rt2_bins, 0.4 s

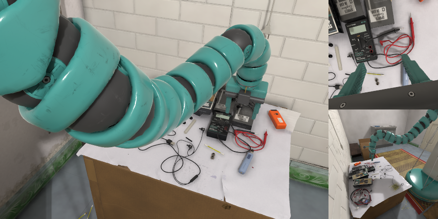R 699 -381 128, 20 1 -98, 1 -100 0, 70. Camera -24 -399 627, 75 29 -59, 37 -93 2

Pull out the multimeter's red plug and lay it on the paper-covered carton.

1 128 128 128 128 128 128 92
